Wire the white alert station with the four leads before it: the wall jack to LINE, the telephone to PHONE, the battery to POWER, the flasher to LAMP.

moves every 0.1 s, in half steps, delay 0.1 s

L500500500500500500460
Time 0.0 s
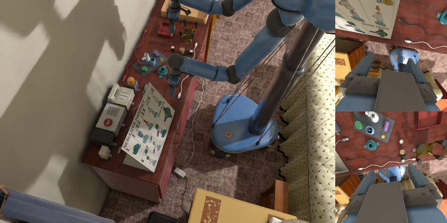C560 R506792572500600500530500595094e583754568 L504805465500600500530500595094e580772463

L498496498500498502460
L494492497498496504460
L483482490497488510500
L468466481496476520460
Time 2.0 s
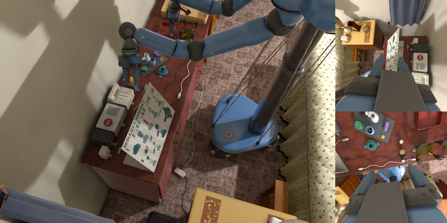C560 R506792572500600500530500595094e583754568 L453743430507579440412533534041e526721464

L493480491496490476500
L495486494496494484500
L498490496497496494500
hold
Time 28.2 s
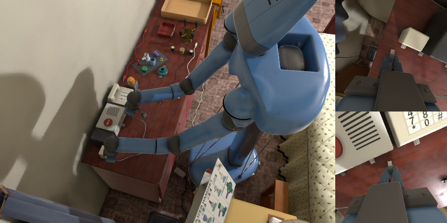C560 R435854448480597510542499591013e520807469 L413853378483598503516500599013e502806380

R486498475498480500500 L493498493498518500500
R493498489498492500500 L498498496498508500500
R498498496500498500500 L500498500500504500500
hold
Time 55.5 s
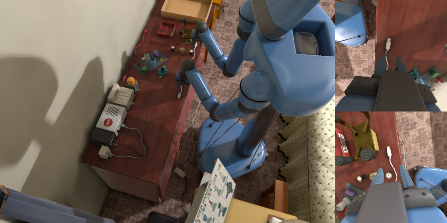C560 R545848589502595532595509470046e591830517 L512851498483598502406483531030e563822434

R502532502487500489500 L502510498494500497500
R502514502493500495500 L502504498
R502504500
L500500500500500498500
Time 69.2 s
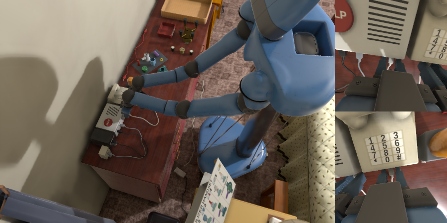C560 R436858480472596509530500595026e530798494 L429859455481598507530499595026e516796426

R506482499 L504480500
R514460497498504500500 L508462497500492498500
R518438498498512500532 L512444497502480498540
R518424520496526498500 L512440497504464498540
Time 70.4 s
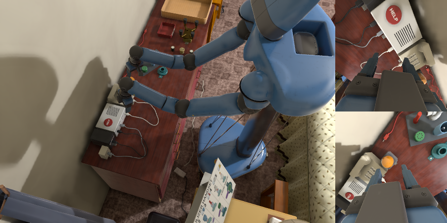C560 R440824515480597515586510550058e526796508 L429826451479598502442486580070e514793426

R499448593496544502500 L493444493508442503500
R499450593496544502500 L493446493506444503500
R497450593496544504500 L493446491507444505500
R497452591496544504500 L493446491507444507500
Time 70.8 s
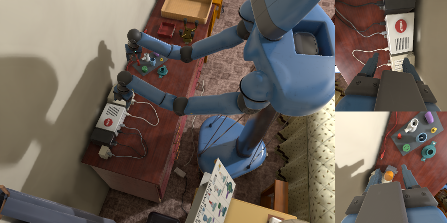C560 R439811539484597518598514513058e521789518 L428812449476597497411479542070e511789427

R498454583496540504500 L493450491505448506500
R500462566498532504500 L495460494502458504500
R501474550498524504500 L498470496502470504500
R499484530500516502500 L498482496502482504500
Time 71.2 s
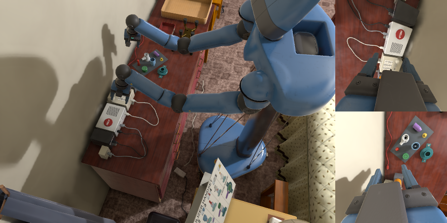C560 R439804553486597520598517490058e519782526 L426804448474596492404475514070e509784429

R499492512 L500490498500492502500
R500496502500502500500 L500496498
hold
L500500500500500500500
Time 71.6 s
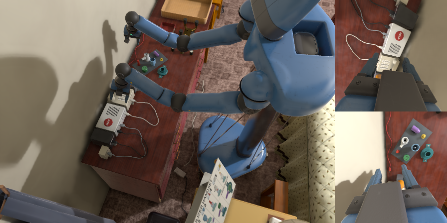C560 R439803553486597520598516488058e518781526 L426803448474596492404475512070e509784429

hold
B500499499
B502493496
B505481491
B508467485
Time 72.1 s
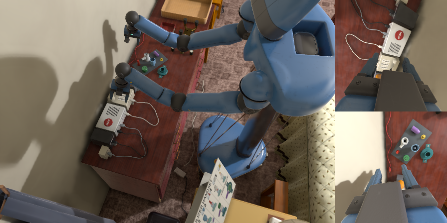C560 R440802558486597521598517487058e519781531 L426803452474596493404475513070e508784434

B511456480
R500506518 B513448475
B513443473
B513442472
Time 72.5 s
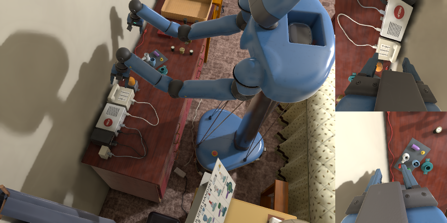C560 R445803590488597521597516481058e522781561 L424804485473596494405475519070e505784465

B513445474
B512450476
B510459480
B507470484
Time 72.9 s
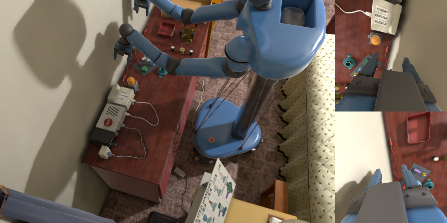C560 R455803627489597522595516473058e529780590 L425803525473596495407475527070e504784496

B504482491
hold
hold
hold
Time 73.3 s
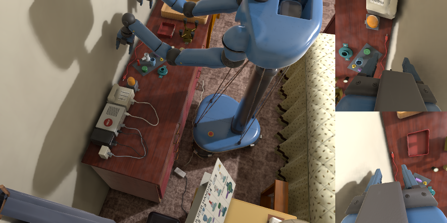C560 R458803638490597522594516471058e531780596 L426803536473596496408475529070e504784502

hold
hold
hold
hold
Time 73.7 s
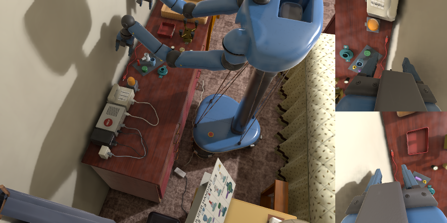C560 R458803636490597522594516471058e530781596 L426803535473596496408475529070e504784502

hold
hold
hold
R500502500 L500500500
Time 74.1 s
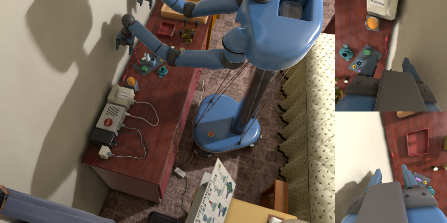C560 R458803637490597522594517471058e530780596 L426803535473596496408475529070e504784502

R500510502e500510500 L500508502e500510500
R502522502e500522500 L502522502e500522500
R502532500e500532500 L502534500e500534500
R500542500e502540500 L500542500e502540500
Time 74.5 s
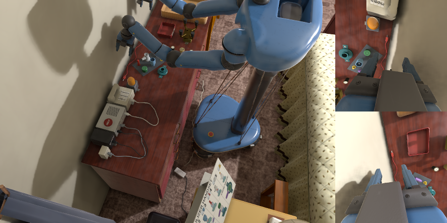C560 R458807637490597522594516471058e531785596 L426807535473596496408475529070e504788502

R500548500e502544500 L500550500e502544500
R500544500e500542500 L500544500e502542500
R500538500e500540500 L500538500e500540500
R500536500e500538500 L500536500e500540500
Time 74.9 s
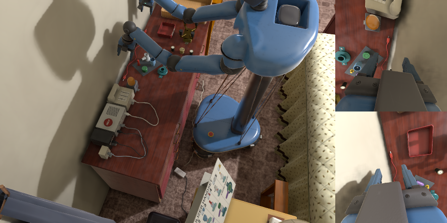C560 R458817637490597522594516471058e531795596 L426817535473596496408475529070e504798502

R502538500e500540500 L502538498e500540500
R500538500e500540500 L502538498e500540500
R500538500e500540500 L500538500e500540500
R500538500e500540500 L500540500e500540500
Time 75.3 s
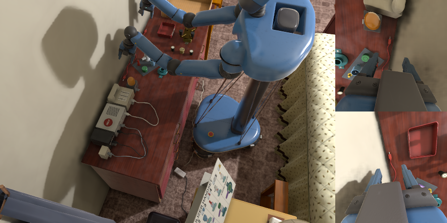C560 R458827637490597522594517471058e531804596 L426827535473596496408475529070e504807502

R502540500e500540500 L500540500e500540500
R502538498e500540500 L500538500e500538500
R500536498e500538500 L502536500e500538500
R500534500e498536500 L502534500e500538500
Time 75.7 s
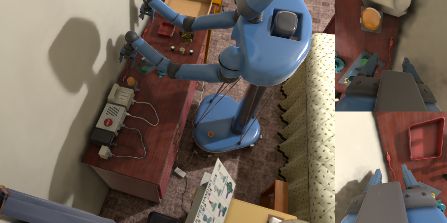C560 R458835637490597522594516471058e531813596 L426835535473596496408475529070e504816502

R500526500e498534502 L500528500e498534502
R500514500e498522502 L500514500e496522502
hold
hold
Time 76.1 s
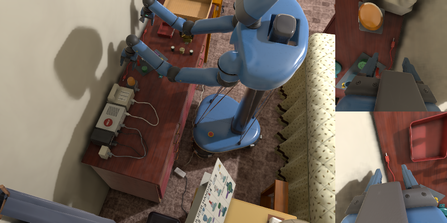C560 R458840637490597522594517471058e530817596 L426840535473596496408475529070e504821502

hold
R502502500
hold
R502506500500500498500 L500508500498500496500
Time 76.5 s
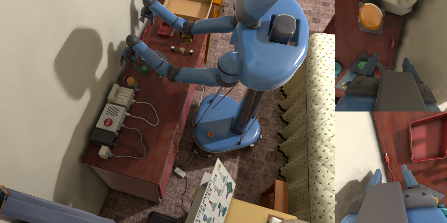C560 R458840637490597522594516471058e530817596 L426840535473596496408475529070e504821502

R502516500498500496500 L502518500495500490500
R504534502497500492500 L504534500490500483500
R506550503497502488500 L508554499485500473500
R506550501495502490500 L508552501485502473500
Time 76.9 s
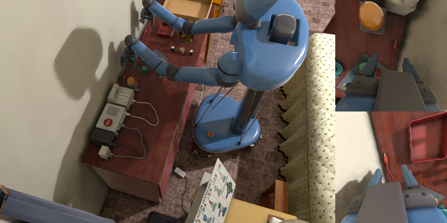C560 R459845637494598521595512471058e530817596 L427846535483598491406486530070e501815504

R504534500495500494500 L506534501490502481500
R504516500498500496500 L504514500495500490500
L502502498498500498500
hold
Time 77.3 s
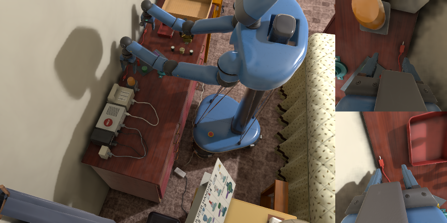C560 R459852637499598518595506470058e530817597 L428853535495599484405500531070e499809505

hold
hold
hold
hold
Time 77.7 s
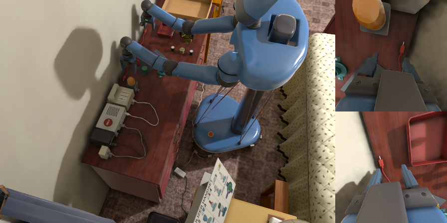C560 R459852637499598518595507470058e530817597 L428853535495599484405500531070e499809505

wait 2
R496506500500500498512 L496506498
R490516503 L492514497
R483532508499498494500 L483530492
R479548512497498490500 L477544488500498500500
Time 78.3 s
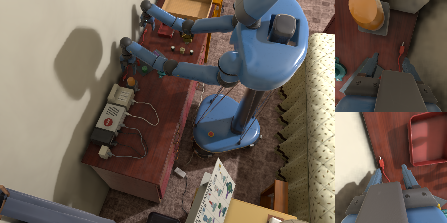C560 R458854638500598518595505470069e529813597 L426855535495598484405500531070e498807505

R487552511497498492500 L483550490
R497550508 L491548491
R503536506 L497532494
R502516504 L500516498
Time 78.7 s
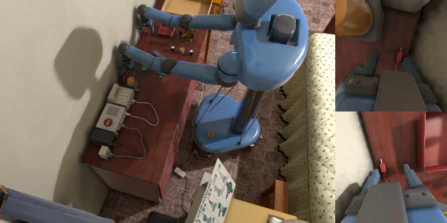C560 R455866640505598517596500471070e526806599 L423866532495598483405500530070e497804504

R500506502
hold
L500500498
R500498498500500500460 L500500498500500500460
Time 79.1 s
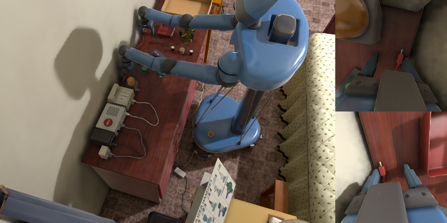C560 R456867640505598517596500471070e526806599 L423867532495599484405500530070e497804504

R502498498500500500460 L502500500500500500460
R502500500500500500460 L502500500500500500460
R500500500500500500460
R500500500500500500460 L500500500500500500460
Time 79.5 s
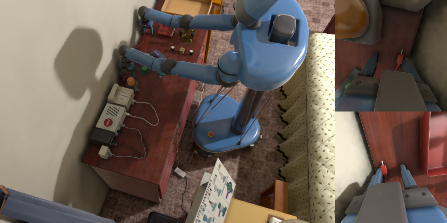C560 R456867640505598517596500471038e526806599 L423867532495599484405500530058e497804504

R500498500500500500469 L500500500500500500460
L502500500500500500463
hold
hold
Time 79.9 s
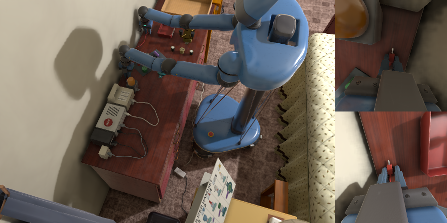C560 R456867640505598517596500471013e526806599 L423867532495599484405500530013e497805504

L500500500
hold
hold
hold
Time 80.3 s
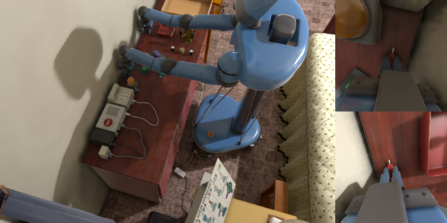C560 R456867640505598517596500471013e526806599 L423867532495599484405500530013e497804504

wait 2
L498500500
hold
L500500500
hold
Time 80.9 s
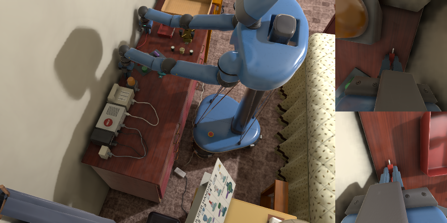C560 R456867640505598517596500471013e526806599 L423867532495599484405500530013e496803504

hold
R500490500e498486500 L500490500e500488500
R500474500e498470500 L500474500e500472500
R502460500e500460500 L500460500e500460500
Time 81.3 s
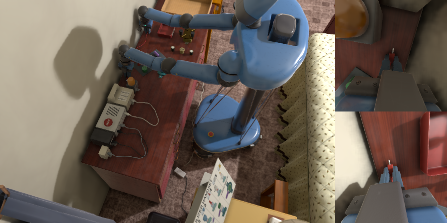C560 R455863640505598517596500471013e526802599 L423863532495599484405500530013e496800504

R502456498e500458500 L502454500e500458500
R502458500e500458500 L502458500e500458500
R502470500e500468500 L502472500e500468500
Re500488500 Le498486500
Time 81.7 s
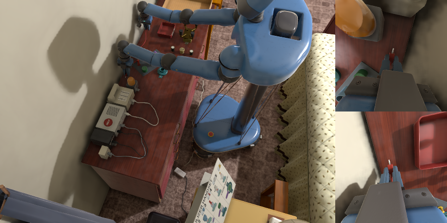C560 R456855640505598517596500471013e526794599 L423856532495599484405500530013e496792504

L500500500
hold
hold
hold
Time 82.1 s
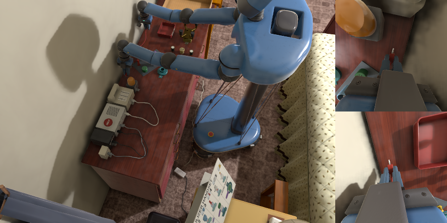C560 R456856640505598517596500471013e526794599 L423856532495599484405500530013e496791504

hold
R500496500 L500496500
R500490500 L500490500
R502478498 L502478498
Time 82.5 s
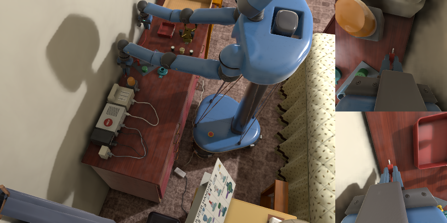C560 R456854640505598517596500471013e526794599 L423854532495599484405500530013e496792504

R504450496 L506450495
R506422495500498498500 L506424495
R509410491 L505412493503502508500
R511414489500498502500 L505414489507502515500
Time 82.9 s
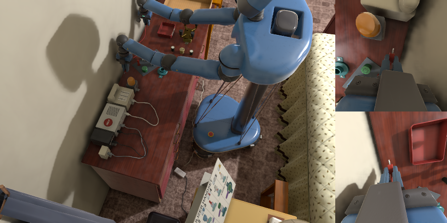C560 R457840639505598517596500472013e526795599 L424840531492599485405497531013e498797503

R507434489503498510500 L503434490514502525500
R503450490507498515500 L499450492517502535500
R500458482512498525500 L500460484515502535500
R500458474513496535500 L504458476513504529500
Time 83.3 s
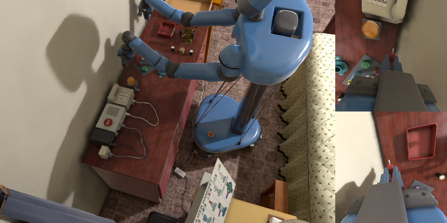C560 R457827636492597522596514474013e529804596 L424828529469595497409471530013e504812499

R502458462514492539500 L508458461509508527500
R505460427514488539500 L515460428503512530500
R508466395513482535500 L521468400497516532500
R510478376509478527500 L523478383489518529500
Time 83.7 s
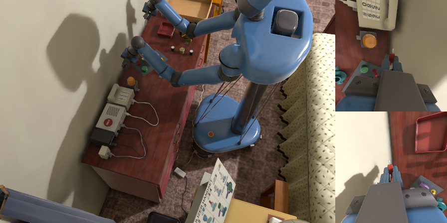C560 R458819621462588530589543486013e537821586 L427819514448585504421450537013e510825489

R510488372504478520500 L525490379482520522500
R508498373504476516500 L523498381477520514500
R504504373503472512500 L517502384473520511500
R502506371503470506500 L511506384468522505500
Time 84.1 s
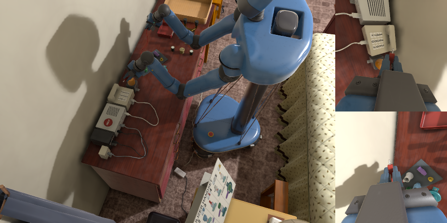C560 R460818592446581524584555505013e544831572 L432818487437578500436448557013e517835476

R500506371504468500500 L507508385466526499500
R498510372506466495500 L504510389465528493500
R494514372507462493500 L498512392465530491500
R492516374509460489500 L494516394465534489500
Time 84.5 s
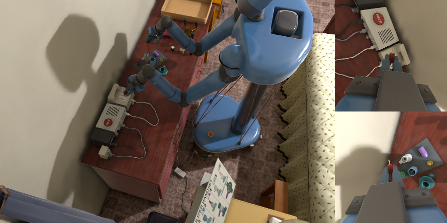C560 R459820564443581513580552529013e545832560 L432820462439579493450468581013e518837465

R492518374511458487500 L490518396466536485500
R490524376514456483500 L489524403468540483500
R491530380516452478500 L489532409472544481500
R494540390518452476500 L490540421476546478500
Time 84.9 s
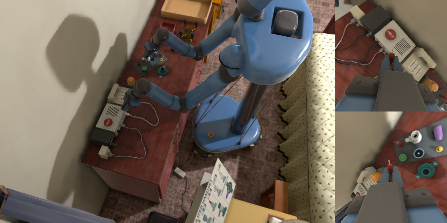C560 R457827533454589504569533564013e542828549 L429827438448585492480497598013e515835454

R497550406520452474500 L492546436480546476500
R499558430521452470500 L496558460486546475500
R499564452519454466500 L498564482492542475500
R497566466515460468500 L498568496495536472500
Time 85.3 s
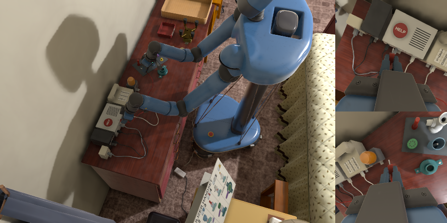C560 R456839519473596505549510587013e538820541 L428839430461592498511507599013e513832448

R494564474512468475500 L498566502501530470500
R492554483507478485500 L501554506505522471500
R493540489502486496500 L503540506506514477500
R495522494498492500500 L501524506503506488500
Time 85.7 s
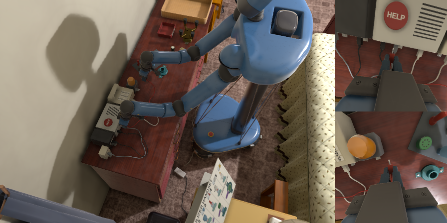C560 R454852514484599506532499595013e535816538 L428852431483598506530500595013e509827446

R498512498498496500500 L500510504500502498500
L500502502
hold
L500500500500500500500
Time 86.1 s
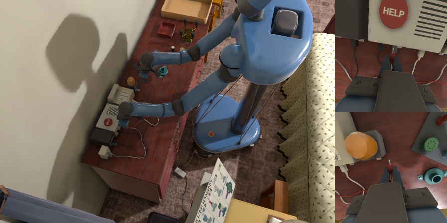C560 R454853514484599505531500595013e535816539 L428853432483598505530500595013e509827447

hold
L500498500
hold
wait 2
L500498504
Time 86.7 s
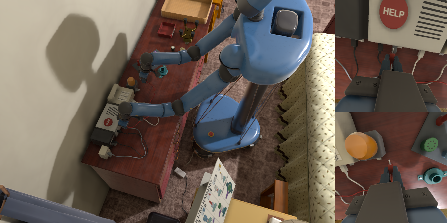C560 R454853514484599505531500595013e535816539 L428853432483598505530500595013e509827447

L503500510
R500500496 L506502520
R497500488 L509504529
R492506477500498502500 L509512533
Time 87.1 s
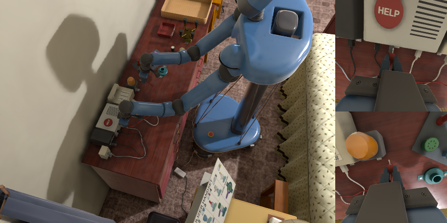C560 R453853513484599505531500595013e535815538 L429854436483598505530500595013e510829449

R487514465 L509518533
R486522463 L509518529
R489524469 L506516526
R492516481 L504510516
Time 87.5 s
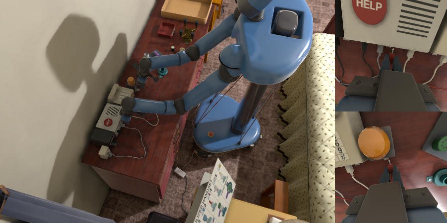C560 R451857506483598505530500595013e533810534 L431858442483598505530500595013e513832452

R495508490 L501504508
R494502497 L496502504
R492500501 L494500505
R490498503 L492498503
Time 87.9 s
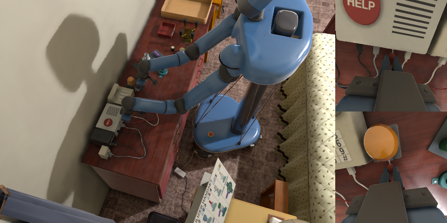C560 R449859505483598505530500595013e532807534 L430859444483598506530500595013e512832453

R488500505 L488498503
R481498508502500502500 L480500506
R473498511 L473500509500500502500
R465500511501500506500 L467500511501500506500
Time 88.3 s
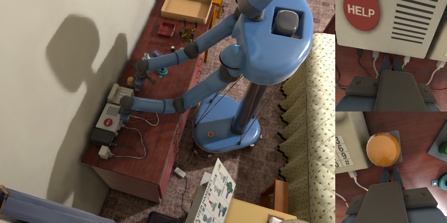C560 R447859506484599506530499595013e529802533 L427859444484599505530500595013e510829453

R463500512501500508500 L465500511501500508500
R463500510 L467500509
hold
hold
